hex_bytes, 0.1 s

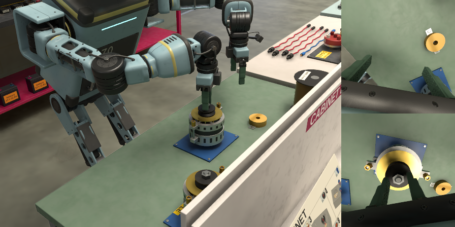R 92 626 1107, 0 100 0, 28 0 96, 37. L 228 631 1333, 0 100 1, 11 1 -99, 110. Base. Camera 784, -2 51 86, 100 5 0

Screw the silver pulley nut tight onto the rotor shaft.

7FE8007F97FD7FD574A9E800800800800800800000800800800
